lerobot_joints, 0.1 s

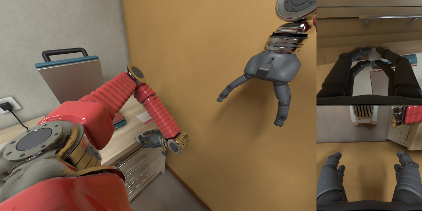R joints 102 -3 -66 73 93 -115 -12, 464 85 1227, 0 0 -100, 0 100 0, 126, tips 18 -74 147, 18 74 147, -18 74 147, -18 -74 147. L joints 94 44 -136 122 70 -111 86, 308 422 904, -15 84 -52, -99 -9 14, 9, tips 18 23 147, 18 -2 143, -18 -2 142, -18 23 147. Torso joints 480. Camera 84 65 1421, 55 60 -58, 74 -67 0
{"right_j1.pos": 102.4, "right_j2.pos": -2.8, "right_j3.pos": -66.1, "right_j4.pos": 72.5, "right_j5.pos": 93.4, "right_j6.pos": -115.3, "right_j7.pos": -11.6, "right_grip.pos": 100, "right_thumb_x.pos": 18.4, "right_thumb_y.pos": -73.8, "right_thumb_z.pos": 146.7, "right_index_x.pos": 18.4, "right_index_y.pos": 73.6, "right_index_z.pos": 146.7, "right_middle_x.pos": -18.4, "right_middle_y.pos": 73.7, "right_middle_z.pos": 146.7, "right_ring_x.pos": -18.4, "right_ring_y.pos": -73.7, "right_ring_z.pos": 146.7, "left_j1.pos": 94.5, "left_j2.pos": 44.3, "left_j3.pos": -135.9, "left_j4.pos": 122.4, "left_j5.pos": 69.8, "left_j6.pos": -111.1, "left_j7.pos": 86.4, "left_grip.pos": 7, "left_thumb_x.pos": 18.5, "left_thumb_y.pos": 23.2, "left_thumb_z.pos": 146.7, "left_index_x.pos": 18.4, "left_index_y.pos": -2.1, "left_index_z.pos": 142.6, "left_middle_x.pos": -18.4, "left_middle_y.pos": -1.5, "left_middle_z.pos": 142.1, "left_ring_x.pos": -18.4, "left_ring_y.pos": 22.8, "left_ring_z.pos": 147.3, "t1.pos": 479.8}

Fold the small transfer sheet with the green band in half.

{"right_j1.pos": 102.4, "right_j2.pos": -2.9, "right_j3.pos": -66.1, "right_j4.pos": 72.5, "right_j5.pos": 93.4, "right_j6.pos": -115.3, "right_j7.pos": -11.6, "right_grip.pos": 100, "right_thumb_x.pos": 18.4, "right_thumb_y.pos": -73.8, "right_thumb_z.pos": 146.7, "right_index_x.pos": 18.4, "right_index_y.pos": 73.6, "right_index_z.pos": 146.7, "right_middle_x.pos": -18.4, "right_middle_y.pos": 73.6, "right_middle_z.pos": 146.7, "right_ring_x.pos": -18.4, "right_ring_y.pos": -73.6, "right_ring_z.pos": 146.7, "left_j1.pos": 99.3, "left_j2.pos": 50.9, "left_j3.pos": -135.5, "left_j4.pos": 126.2, "left_j5.pos": 69.2, "left_j6.pos": -104.5, "left_j7.pos": 80.0, "left_grip.pos": 8, "left_thumb_x.pos": 18.5, "left_thumb_y.pos": 22.4, "left_thumb_z.pos": 146.5, "left_index_x.pos": 18.4, "left_index_y.pos": -2.2, "left_index_z.pos": 142.7, "left_middle_x.pos": -18.4, "left_middle_y.pos": -2.6, "left_middle_z.pos": 142.7, "left_ring_x.pos": -18.4, "left_ring_y.pos": 23.3, "left_ring_z.pos": 147.5, "t1.pos": 479.8}
